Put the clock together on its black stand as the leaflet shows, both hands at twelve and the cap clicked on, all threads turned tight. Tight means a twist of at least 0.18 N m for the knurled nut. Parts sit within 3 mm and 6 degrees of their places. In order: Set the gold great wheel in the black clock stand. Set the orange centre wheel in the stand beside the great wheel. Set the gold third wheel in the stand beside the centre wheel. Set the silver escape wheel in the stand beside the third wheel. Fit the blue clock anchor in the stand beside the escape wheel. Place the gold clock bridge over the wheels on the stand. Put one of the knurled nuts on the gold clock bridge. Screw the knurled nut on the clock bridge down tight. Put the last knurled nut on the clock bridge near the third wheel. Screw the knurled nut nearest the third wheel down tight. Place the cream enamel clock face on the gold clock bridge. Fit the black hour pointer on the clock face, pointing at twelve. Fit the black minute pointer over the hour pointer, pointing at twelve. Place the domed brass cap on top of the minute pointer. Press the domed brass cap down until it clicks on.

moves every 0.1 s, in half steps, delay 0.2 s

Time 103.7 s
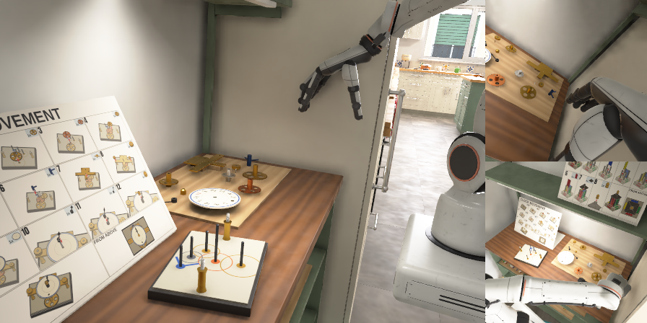C517 R566545543500600500410500544136t521484675i530648677m506649678r482650673l460647646e633460438

R506546502e504542499
R506540502e504542499
R506532502e505542498
R506522502e505530498
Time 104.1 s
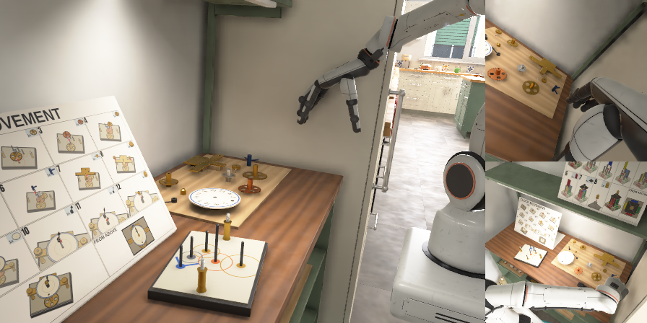C517 R566554543500600500410500544136t521484675i530648677m506649678r482650673l460647646e633469437

hold
hold
hold
hold
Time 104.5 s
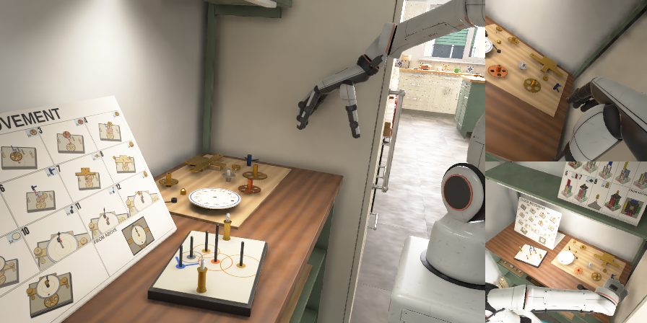C517 R566557543500600500410500544136t521484675i530648677m506649678r482650673l460647646e633475437

hold
hold
Rr500498500
Ri502500500m501500500r500472500l501489505
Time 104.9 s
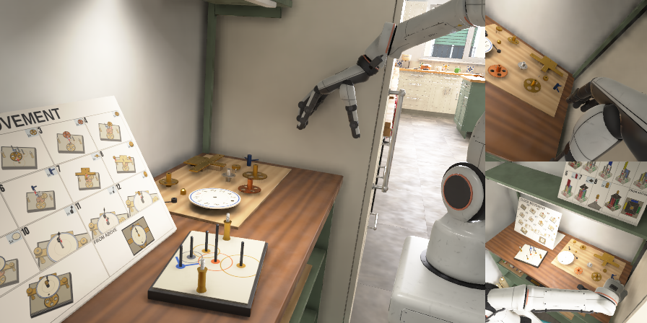C517 R566557543500600500410500544136t521484675i530648677m506649678r482650673l460647646e633475437

Ri503500500m502500500r501427480l505450508
Ri503500500m503500500r503414438l510415480
Rr503445427l509425439
Rr502483452l507465439
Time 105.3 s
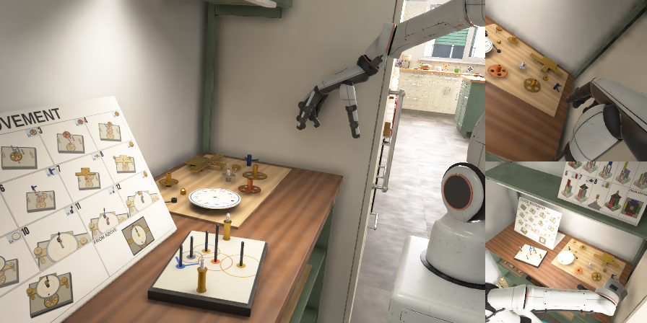C517 R567557543500600500410500544136t521484675i532648677m507649678r483592662l463611655e633475437

Rr501499485l500497466
Rr501500497l500501491
R502504501t500502501i500494501m500497500r500501494l500501493
R492506499t500508501i500489501m500492500
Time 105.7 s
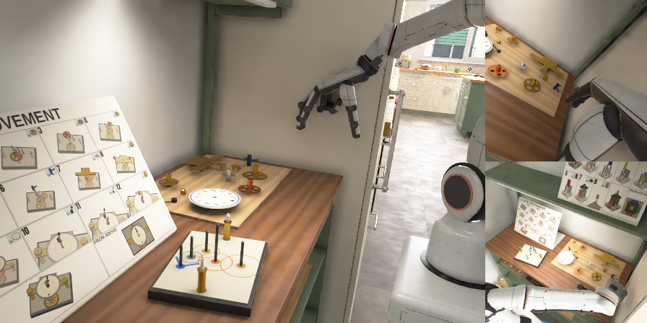C517 R566557543500600500410500544136t521484675i533648677m509649678r486556600l470555591e633475437

R480510497t500513501i500486500m500488500
R462512493t500513501i500489500m500488500
R446516490i501489500m500488500
R437518486i501487500m500488500
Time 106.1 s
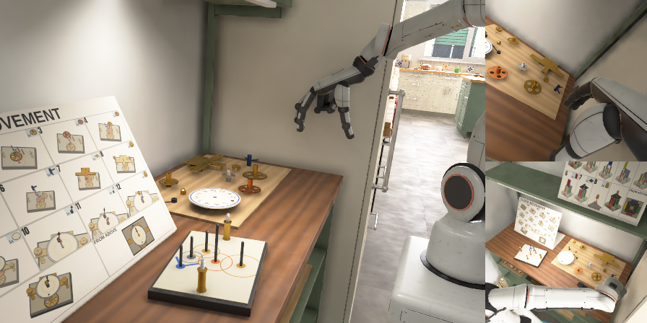C517 R563558542500600500410500544122t521493676i533634678m509639678r486557594l469556585e633475438

R437518486i500488500m500488500
R437516486501502503500t500502498i500488500m500488500
R436516488t500508499i500488500m500488500
R436516488t500511500i500488500m500488500
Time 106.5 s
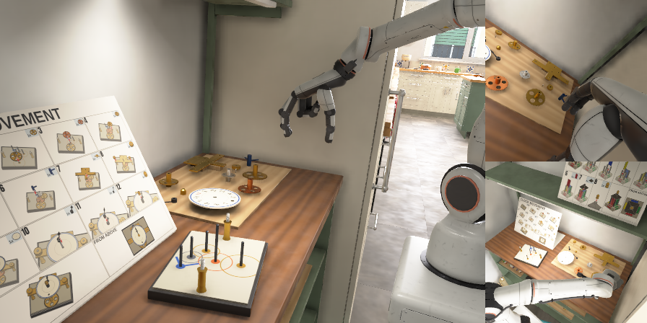C517 R549562539501600500410501544100t522500677i534619678m509623678r486557594l469556585e633475441

R436516488t500512500i500488500m500488500
R439516487t500512500i500488500m500488500
R441518488t500512500i500488500m500488500
R438518489t500512500i500495500m500488500
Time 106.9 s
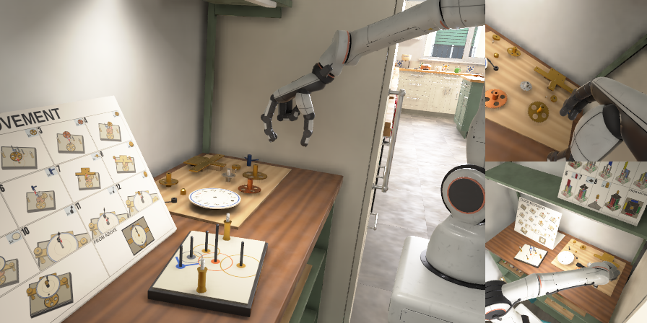C517 R534565536501600500410501544071t522513677i534603678m509608678r486557594l469556585e630475446

R442518490t500511500i500495500m500495500
R458520492t500511500m500495500
R478518496501502504500t500512500
R494512498t500502500m500499500
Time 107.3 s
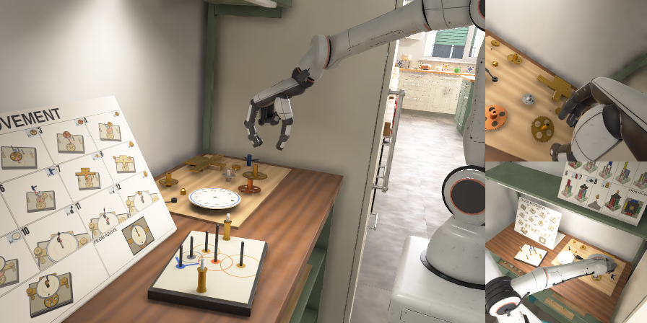C517 R521569533501600500410501544046t522528677i534594678m509596678r486557594l469556585e625475451

R504506501499500502500t500506499i499497499m500496499r500500499l501500499
R506502502t500502500i500501500m500499500r501500500l501500500
Rt500505500i500501500r500500501
Rt500501500i500501500r500500501
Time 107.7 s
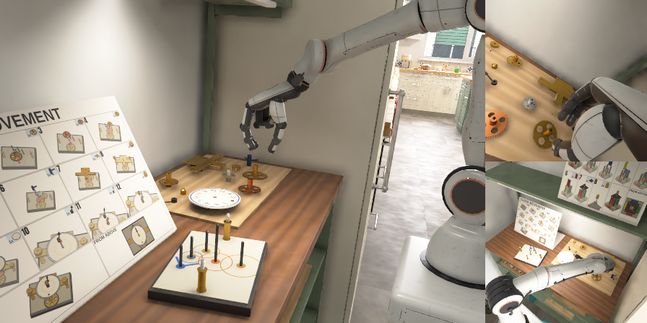C517 R518571532500600500411500545034t522536676i533591678m509592678r486557593l470556584e624475452

Rt500508498i500496499m500497498r499500498l500500498
Rt499502500i500501500m500501500r500500499l500499500
Ri500501501r500500501l500500501
R507502505i500502501r500500501l500500501
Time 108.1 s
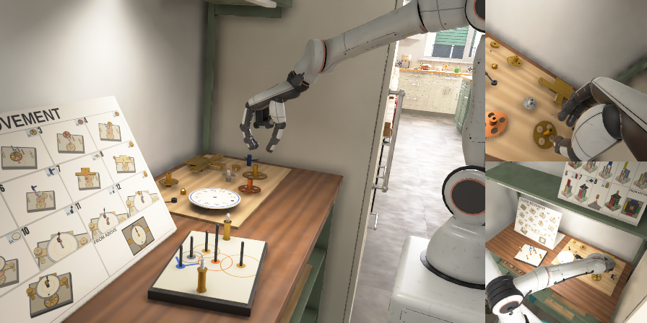C517 R518570532500600500411500545027t522542676i534590677m509590677r486557593l470556584e624475452

R511504506
hold
hold
hold
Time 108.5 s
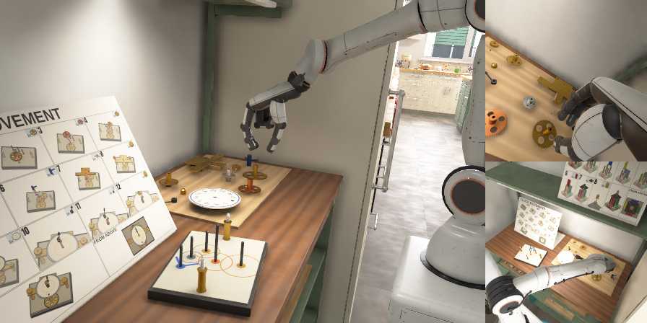C517 R519571533500600500411500545031t521541676i534592678m509593678r486557594l469555585e624475452

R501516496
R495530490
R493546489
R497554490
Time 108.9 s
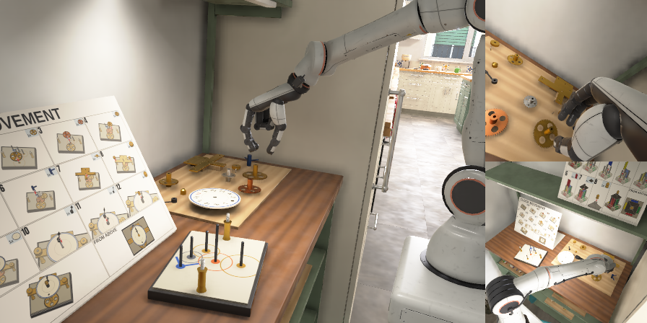C517 R518573532500600500411500545031t521541676i534592678m509593678r486557594l469555585e624475452

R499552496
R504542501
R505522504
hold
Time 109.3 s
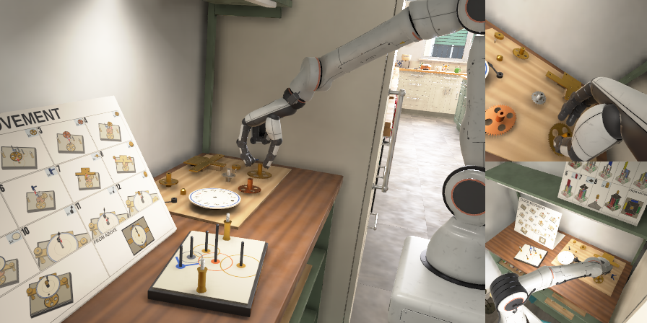C517 R517583530500600500411500545031t521541676i534592678m509593678r486557594l469555585e621476455

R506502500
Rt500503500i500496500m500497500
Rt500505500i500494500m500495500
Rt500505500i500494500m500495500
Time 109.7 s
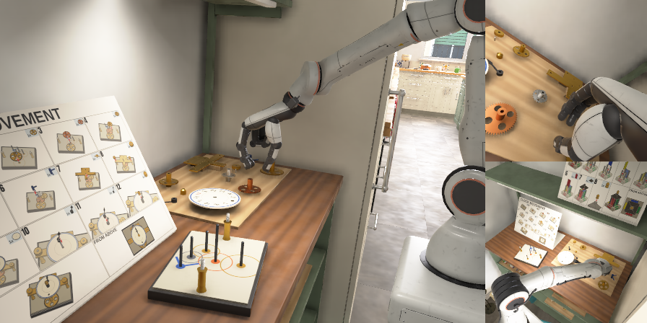C517 R517584530500600500411500545031t521541676i534592678m509593678r486557594l469555585e620476455

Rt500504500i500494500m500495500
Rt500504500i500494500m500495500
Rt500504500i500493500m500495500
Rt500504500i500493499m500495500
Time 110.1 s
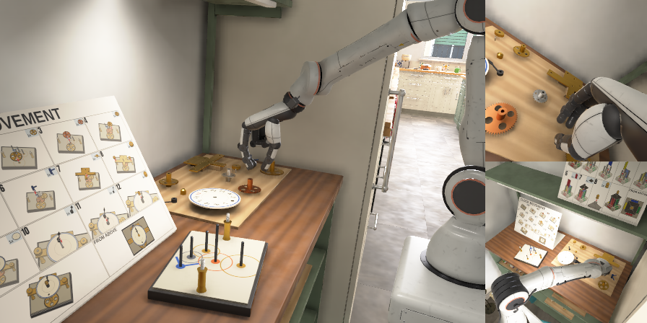C517 R517584530500600500411500545018t521546677i534584679m509586678r486557594l469555585e621476455

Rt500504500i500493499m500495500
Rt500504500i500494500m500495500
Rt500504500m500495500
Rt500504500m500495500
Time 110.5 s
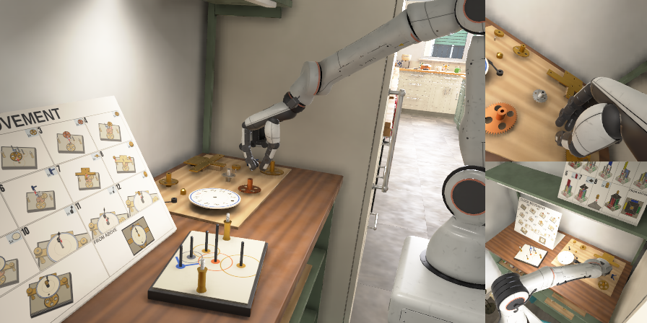C517 R517584530500600500411500545005t521551677i534576678m509580678r486557594l469555585e621476455

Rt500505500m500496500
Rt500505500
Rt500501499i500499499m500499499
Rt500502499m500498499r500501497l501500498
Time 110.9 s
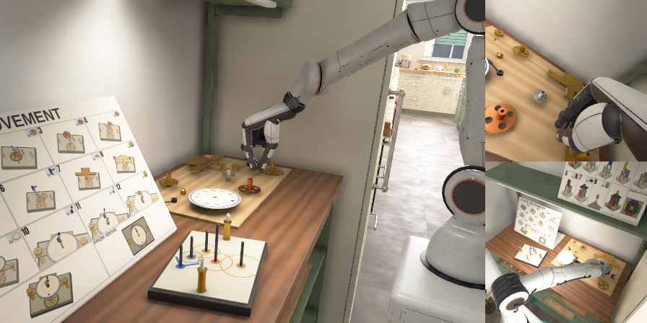C517 R517584530500600500411500545000t522557677i534573678m509574678r486557594l469555585e621476455

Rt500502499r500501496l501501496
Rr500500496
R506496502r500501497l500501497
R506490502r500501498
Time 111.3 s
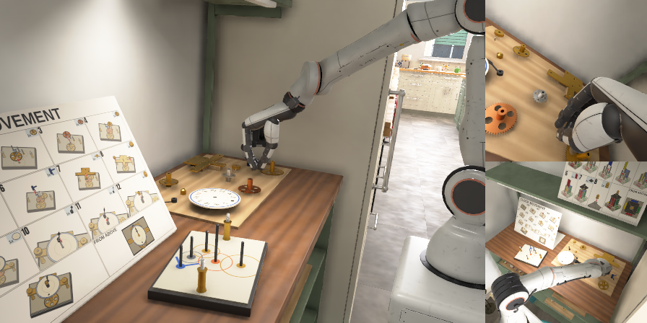C517 R517584530500600500411500545000t522558676i534573678m509573678r486558590l470556582e621476455

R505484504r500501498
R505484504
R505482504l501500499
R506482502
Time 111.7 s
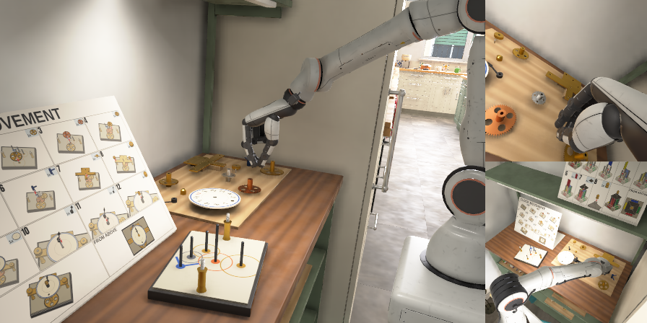C517 R517582530500600500411500545000t522558676i534573678m509573678r486558588l470557580e621476455

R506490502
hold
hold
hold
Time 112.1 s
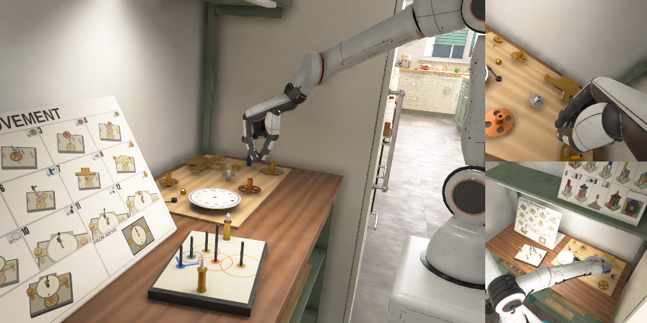C517 R517578530500600500411500545000t522558676i534573678m509573678r486558587l470557579e622475453

R507496505
R508490503t500497500i500504500m500504500r500500501l500500501
R509486503t500489500i501512501m500511500r500500503l500500502
R508490503t500485500i500518500m500516500r500499506
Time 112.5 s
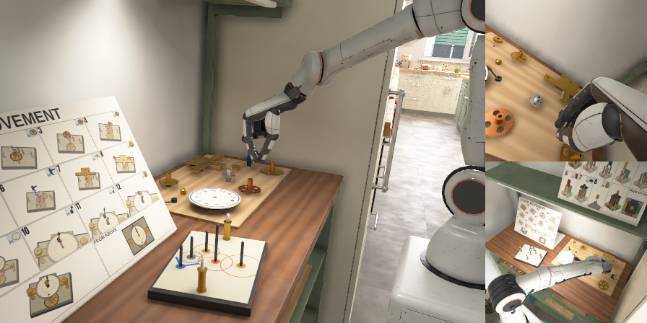C517 R517578530500600500411500545000t522558676i534573678m509573678r486558587l470557579e622476454

R508494503t500486500m500516500r500498504l500500502
Ri499509500r500500503l500500502
Rr500500501l500500502
Ri500501500l500499502
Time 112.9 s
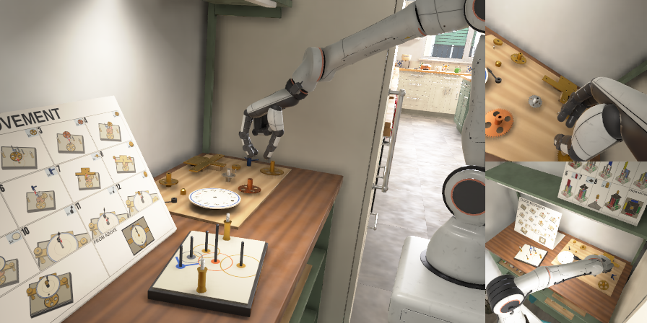C517 R517575530500600500411500545027t522542676i534591678m509591677r486557593l469557582e623475453

hold
Rl501499501
R505502504
R511500510l501500501
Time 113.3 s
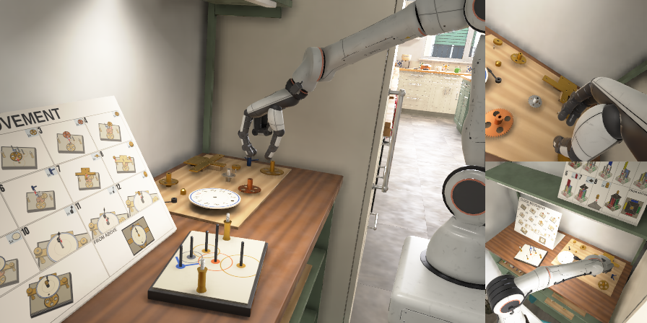C517 R517575530500600500411500545031t522540676i534592678m509593677r486557593l469556584e623475453

R519500517
R534500531
R546500544
R552500552
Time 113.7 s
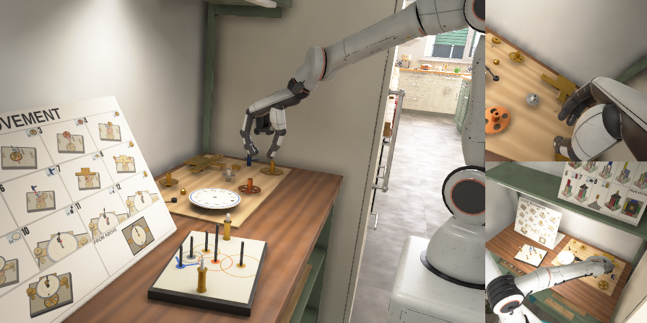C517 R519575532500600500411500545031t522540676i534592678m509593677r486557594l470556585e623475453

R549502549
R537508534
R524514517
R513512507
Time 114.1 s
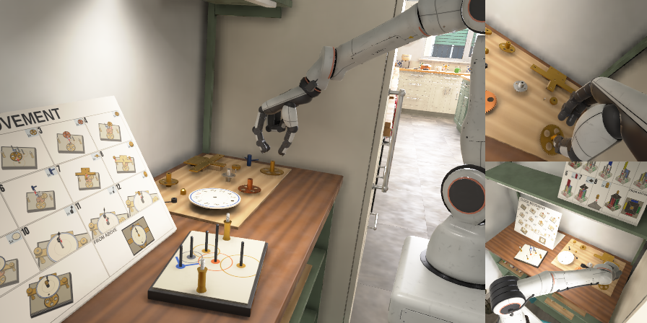C517 R529575542499600500411499545031t522540676i534592678m509593677r486557594l470556585e624476455

hold
hold
hold
R502510501
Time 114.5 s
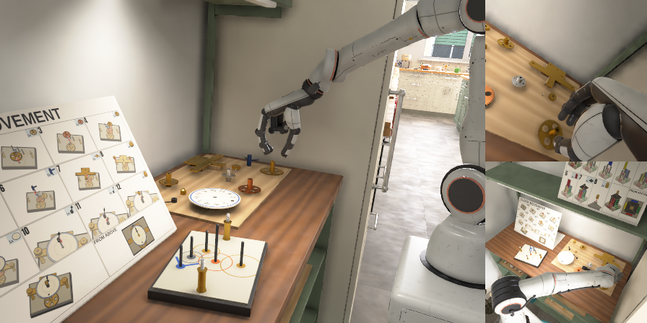C517 R530576543500600500411500545031t522540676i534592678m509593677r486557594l470556585e623476455

R500520500
R500532500501502498500
R502538501
R504536501
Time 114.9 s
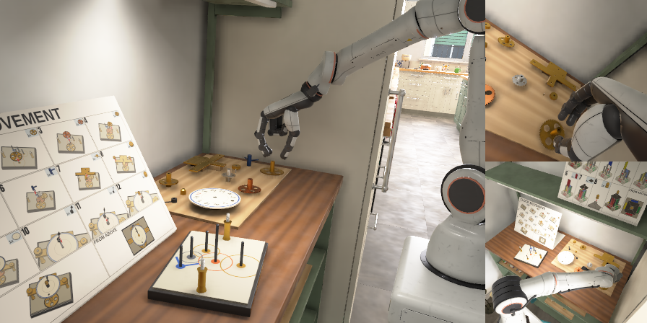C517 R530579543500600500411500545031t522540676i534592678m509593677r486557594l470556585e623476456

R506528502
R508516503
R506506502
hold
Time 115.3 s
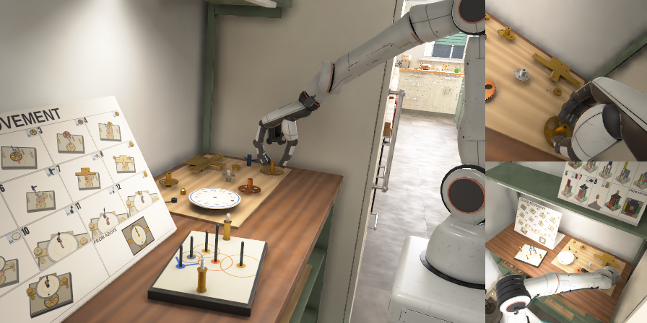C517 R530585543501600500411501546031t522540676i534592678m509593677r486557594l470556585e621476458

Rt500501500i500498500m500498500
R506502502t500503500i500496500m500496500
Ri500496500
Rt500503500i500495500m500496500
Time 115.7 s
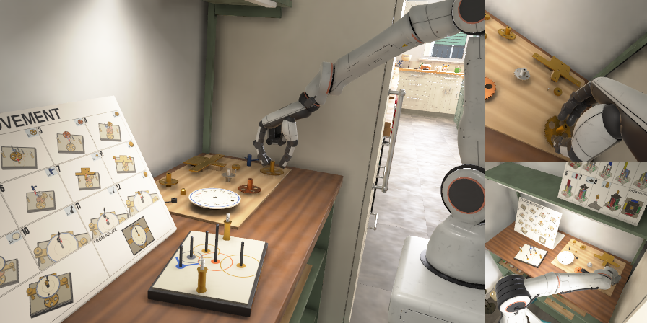C517 R530585543501600500411500546030t522541676i534591678m509592677r486557594l470556585e621476458

Rt500503500i500496500m500496500
Ri500495500m500496500
Rt499503500i500495500m500496500
Rt499503500i500495500m500496500
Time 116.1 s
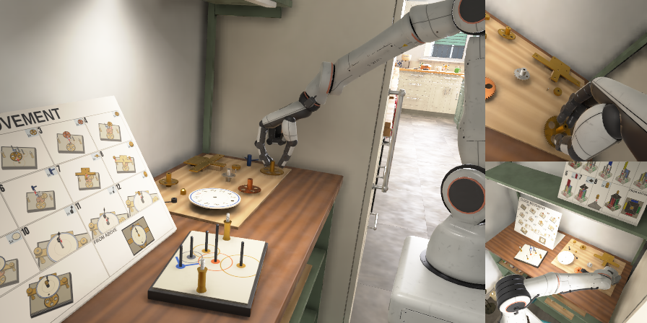C517 R530585543501600500411500546020t522545676i534586678m509587677r486557594l470556585e621476458

Rt500503500i500495500m500496500
Rt500503500i500495500m500496500
Rt500503500i500495500m500496500
Rt500503500i500495500m500496500
